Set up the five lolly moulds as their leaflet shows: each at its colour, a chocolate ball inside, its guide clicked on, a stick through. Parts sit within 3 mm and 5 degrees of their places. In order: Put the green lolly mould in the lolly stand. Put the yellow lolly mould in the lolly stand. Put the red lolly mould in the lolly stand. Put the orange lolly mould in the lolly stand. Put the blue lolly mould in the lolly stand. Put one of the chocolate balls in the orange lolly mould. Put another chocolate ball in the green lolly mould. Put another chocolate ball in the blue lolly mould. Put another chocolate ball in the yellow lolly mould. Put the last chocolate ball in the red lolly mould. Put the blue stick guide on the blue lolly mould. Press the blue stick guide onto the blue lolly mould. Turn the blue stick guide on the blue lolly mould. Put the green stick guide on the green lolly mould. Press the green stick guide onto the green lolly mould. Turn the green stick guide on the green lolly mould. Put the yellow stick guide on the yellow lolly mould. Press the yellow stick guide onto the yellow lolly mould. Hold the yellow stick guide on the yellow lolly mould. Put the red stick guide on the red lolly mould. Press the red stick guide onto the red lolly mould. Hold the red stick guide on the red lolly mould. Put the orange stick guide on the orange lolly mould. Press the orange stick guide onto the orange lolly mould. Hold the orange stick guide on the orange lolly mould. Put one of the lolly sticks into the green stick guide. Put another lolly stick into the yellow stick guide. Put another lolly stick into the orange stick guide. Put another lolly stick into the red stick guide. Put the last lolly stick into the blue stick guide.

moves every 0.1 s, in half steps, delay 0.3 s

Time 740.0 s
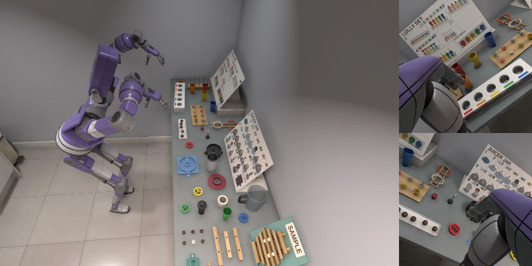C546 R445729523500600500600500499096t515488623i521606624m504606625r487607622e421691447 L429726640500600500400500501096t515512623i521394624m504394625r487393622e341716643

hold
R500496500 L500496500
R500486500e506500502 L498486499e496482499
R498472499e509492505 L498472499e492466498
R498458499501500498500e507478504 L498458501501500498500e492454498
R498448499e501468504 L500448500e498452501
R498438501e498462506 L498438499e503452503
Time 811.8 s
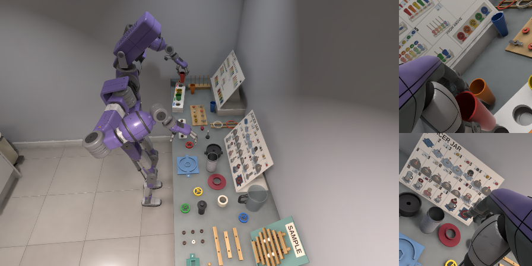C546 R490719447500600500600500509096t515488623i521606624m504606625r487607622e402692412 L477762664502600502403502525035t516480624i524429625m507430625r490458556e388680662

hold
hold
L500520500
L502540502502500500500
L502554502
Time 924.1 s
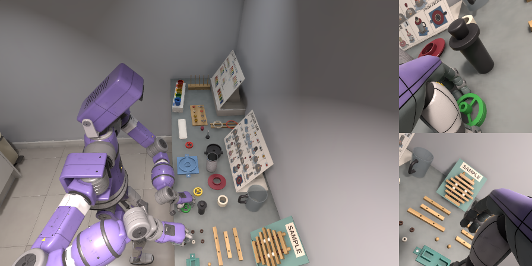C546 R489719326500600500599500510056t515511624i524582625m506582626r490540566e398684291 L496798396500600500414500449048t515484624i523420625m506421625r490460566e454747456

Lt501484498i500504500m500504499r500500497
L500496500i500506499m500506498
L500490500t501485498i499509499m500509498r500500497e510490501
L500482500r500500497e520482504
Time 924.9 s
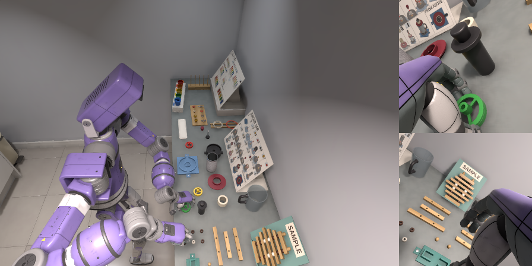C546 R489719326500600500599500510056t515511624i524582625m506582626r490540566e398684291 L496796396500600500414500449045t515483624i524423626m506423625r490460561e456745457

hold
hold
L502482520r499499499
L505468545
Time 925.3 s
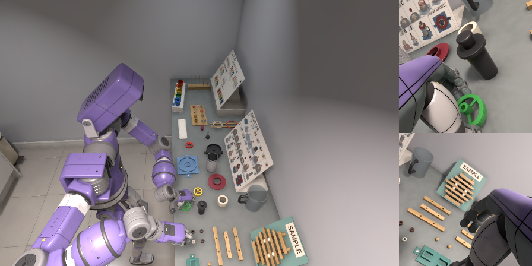C546 R489719326500600500599500510056t515511624i524582625m506582626r490540566e398684291 L496793396500600500414500449045t515483624i524423626m506423625r490459558e458744457

L509466580
L510478602r500499499e501492599
L511486616e493488610
L511490616e485484611
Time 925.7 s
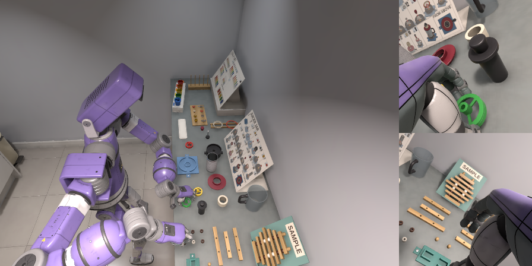C546 R489719326500600501599500510056t515511624i524582625m506582626r490540566e398684291 L496789401500600499414500450045t515483624i524423626m506423625r490458557e459744461

L511492616e477480608
L509494616e472476605
L506492620e464472605
L505490617e458468602
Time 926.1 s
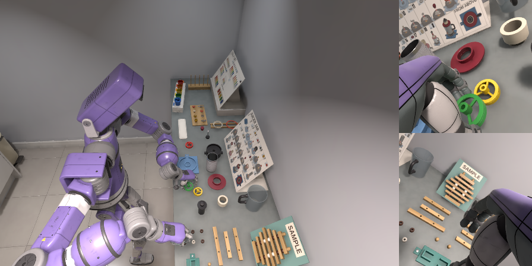C546 R489719326500600501599500510056t515511624i524582625m506582626r490540566e398684291 L499786425500600499414500449045t515483624i524423626m506423625r490457556e457741483

L503484617e453462597
L499482617e447456593
L497478614e442450588
L495476614500498502500e438446581
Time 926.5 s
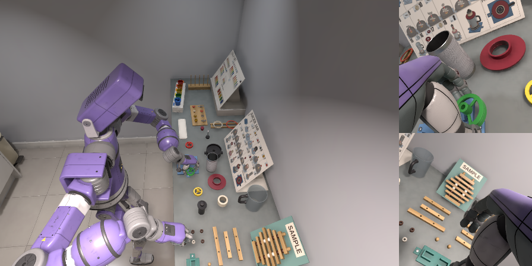C546 R489719326500600501599500510056t515511624i524582625m506582626r490540566e398684291 L500784449500600499414500449045t515483624i524423626m506423625r490457556e451736504

L493472616e433440577
L489472611498500500500e430438568
L489468613e424434562
L487470609e428436552
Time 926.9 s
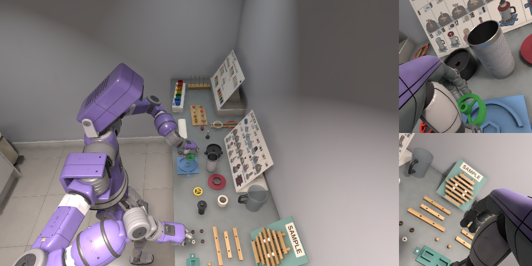C546 R489719326500600501599500510056t515511624i524582625m506582626r490540566e398684291 L500779472499600499414499449045t515483624i524423626m506423625r490457556e439726522

L489470595e437442537
L491478576
L497484544
hold
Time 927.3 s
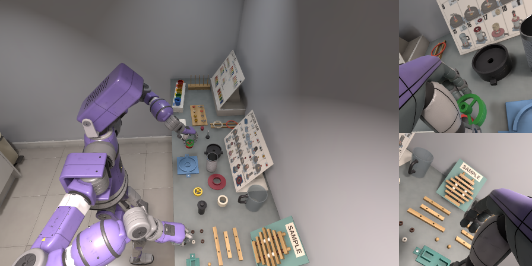C546 R489719326500600501599500510056t515511624i524582625m506582626r490540566e398684291 L498773495500600498414499449045t515483624i524423626m506423625r490457556e425713535

L500500502
hold
hold
B500503500
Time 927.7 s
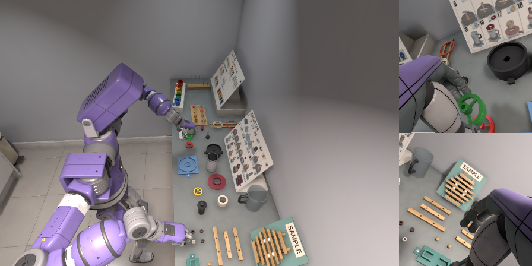C546 R489719326500600500599500510056t515511624i524582625m506582626r490540566e398684291 L497771503500600498414499449045t515483624i524423626m506423625r490457556e418707539

B500509500
B500516500
B500523500
B500528500
B500531500
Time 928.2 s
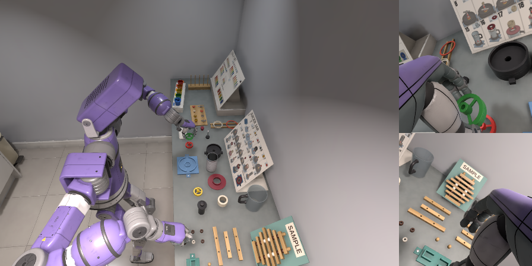C546 R489719327500600501599500510056t515511624i524582625m506582626r490540566e398684292 L497770504500600499414499449045t515483624i524423626m506423625r490457556e418707540

B500535500
L500500500 B500536499
B500537499
B500536500
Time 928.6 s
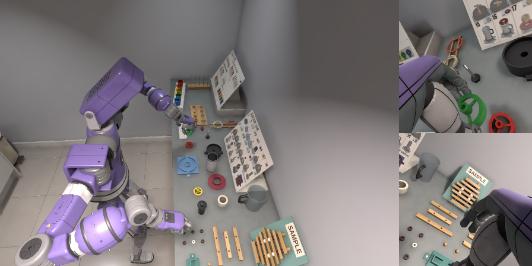C546 R488719338500600501599500510056t515511624i524582625m506582626r490540566e397684303 L496771515500600499414499449045t515483624i524423626m506423625r490457556e417707550

B500533500
B500530500
Lt502485498i499508499m500507499 B499525500
B499520500
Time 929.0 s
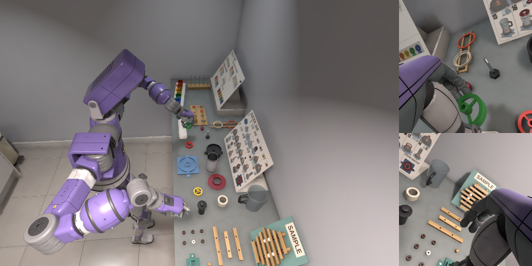C546 R486719353500600500599500510056t515511624i524582625m506582626r490540566e395684318 L494771529500600498414499449045t515483624i524423626m506423625r490457556e415707565

B500513500
B500506500
hold
hold
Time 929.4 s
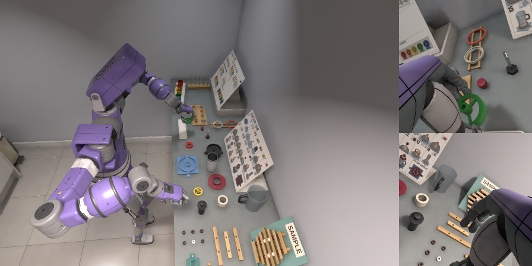C546 R484719364500600500599500510056t515511624i524582625m506582626r490540566e394684329 L493771540500600498414499449045t516483625i524423626m506423625r490457556e414707576

hold
hold
hold
hold
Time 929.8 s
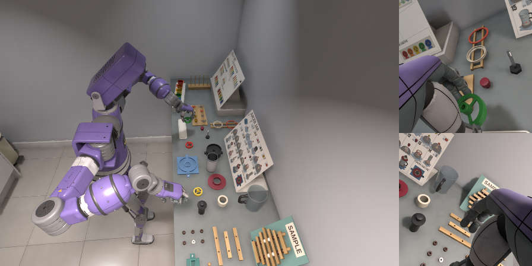C546 R484719365500600500599500510056t515511624i524582625m506582626r490540566e394684330 L493771541500600499414499449045t516483625i524423626m506423625r490457556e414707577

hold
L490494531
L482488566
L473482596
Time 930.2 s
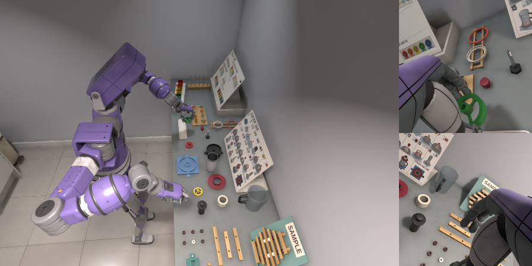C546 R484719365500600500599500510056t515511624i524582625m506582626r490540566e394684330 L493771541500600498414499449045t516483625i524423626m506423625r490457556e414707577

L470482605
L467482609498500500500
L469480613t500485497
L469478613
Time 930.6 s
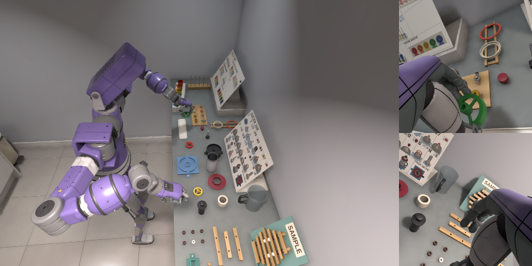C546 R484719365500600500599500510056t515511624i524582625m506582626r490540566e394684330 L489768555500600499414499449045t516483625i524423626m506423625r490457556e406700580

L469478613
L469478613
L469476611
L469476613500500502500
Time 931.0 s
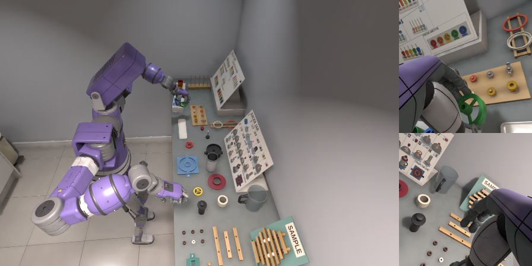C546 R484719365500600501599500510056t515511624i524582625m506582626r490540566e394684330 L483764578500600498414499449045t516483624i524423626m506423625r490457556e394689581

L469478611
L473486598500500500500
L476494584
L483508560
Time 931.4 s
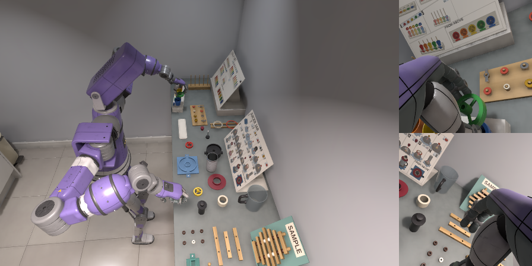C546 R484719365500600501599500510056t515511624i524582625m506582626r490540566e394684330 L477760601499600497414498449045t515483624i524423626m506423625r490457556e388682580

L490518539
L494516519
hold
hold
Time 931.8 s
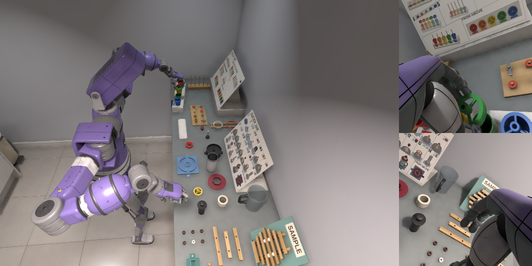C546 R484719365500600500599500510056t515511624i524582625m506582626r490540566e394684330 L473759617500600497414498449045t515483624i524423626m506423625r490457556e388682580

hold
hold
L500508500502500500500
L500516498506500499500
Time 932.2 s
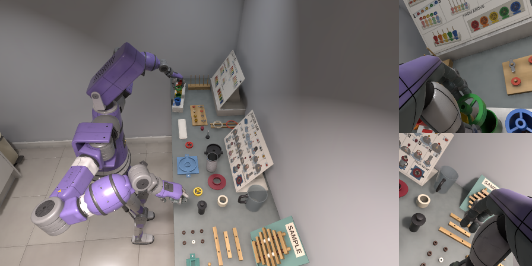C546 R484719365500600500599500510056t515511624i524582625m506582626r490540566e394684330 L472761618499600497414498449045t515483624i524423626m506423625r490457556e388683580

L500534496
L500546498
L500550500
L500544502
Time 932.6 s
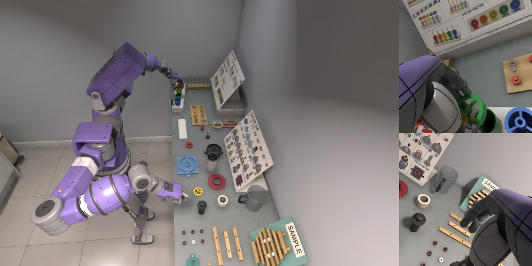C546 R484719365500600500599500510056t515511624i524582625m506582626r490540566e394684330 L472763618500600500414500449045t515483624i524423626m506423625r490457556e389683580

L500532500
L500522500
L500516500
L500514500
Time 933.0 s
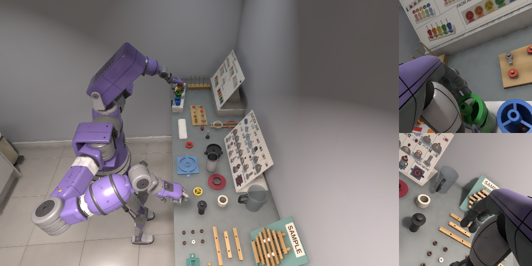C546 R484719365500600500599500510056t515511624i524582625m506582626r490540566e394684330 L472772618500600500414500449045t515483624i524423626m506423625r490457556e391687581

hold
L500504500
hold
hold
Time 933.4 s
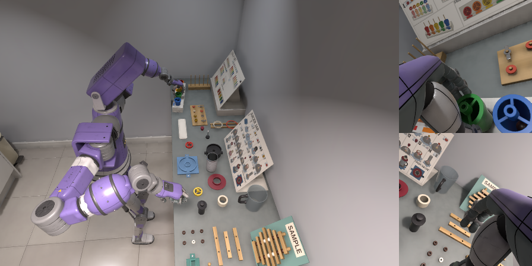C546 R484719365500600500599500510056t515511624i524582625m506582626r490540566e394684330 L472775618500600500414500449045t515483624i524423626m506423625r490457556e392688581

Lt500492499i499504499m500504499
Lt500499500i500501500m500501500
Lt500501500i500499500m500499500
Lt500501500i500498500m500498500
